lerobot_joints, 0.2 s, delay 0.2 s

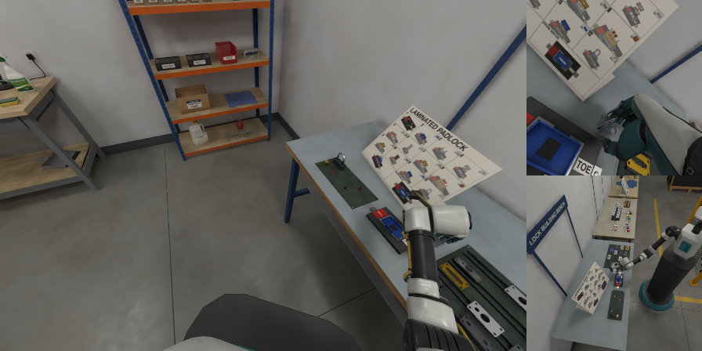R joints 22 19 76 -12 -73 51, 529 -457 53, 2 -3 -100, 60 -80 3, 35, tips 16 22 124, 21 72 125, 4 72 125, -13 72 122, -28 69 109. Torso joints 441. Base. Camera 70 16 691, 66 18 -73, 26 -96 0
{"j1.pos": 22.2, "j2.pos": 18.6, "j3.pos": 75.5, "j4.pos": -12.5, "j5.pos": -72.6, "j6.pos": 50.8, "grip.pos": 37, "thumb_x.pos": 15.5, "thumb_y.pos": 22.1, "thumb_z.pos": 124.0, "index_x.pos": 21.5, "index_y.pos": 72.2, "index_z.pos": 125.2, "middle_x.pos": 3.9, "middle_y.pos": 72.3, "middle_z.pos": 125.1, "ring_x.pos": -12.7, "ring_y.pos": 71.9, "ring_z.pos": 121.6, "little_x.pos": -27.9, "little_y.pos": 69.2, "little_z.pos": 109.4, "t1.pos": 441.3, "forward.pos": 0.0, "left.pos": 0.0, "turn_left.pos": 0.0}

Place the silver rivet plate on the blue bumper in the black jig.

{"j1.pos": 24.5, "j2.pos": 8.3, "j3.pos": 74.3, "j4.pos": -22.7, "j5.pos": -74.0, "j6.pos": 52.0, "grip.pos": 21, "thumb_x.pos": 15.7, "thumb_y.pos": 38.1, "thumb_z.pos": 120.1, "index_x.pos": 21.1, "index_y.pos": 61.9, "index_z.pos": 123.2, "middle_x.pos": 4.0, "middle_y.pos": 68.2, "middle_z.pos": 123.6, "ring_x.pos": -12.6, "ring_y.pos": 69.6, "ring_z.pos": 121.1, "little_x.pos": -27.8, "little_y.pos": 69.1, "little_z.pos": 109.4, "t1.pos": 441.3, "forward.pos": 0.0, "left.pos": 0.0, "turn_left.pos": 0.0}
